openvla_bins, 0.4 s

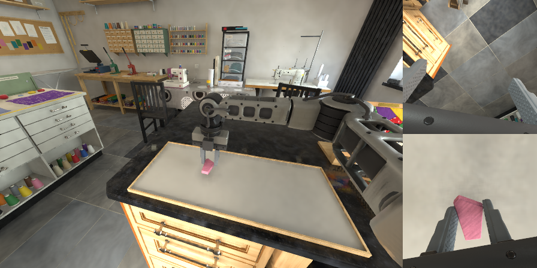R 30 96 535, 0 86 51, 97 13 -22, 34. L -312 -4 -37, 0 86 51, -92 20 -34, 110. Base. Head -23 31. Camera 411, 0 -86 -51

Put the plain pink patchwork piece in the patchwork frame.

137 124 123 128 134 132 66 128 128 128 128 128 128 255 128 128 128 128 128
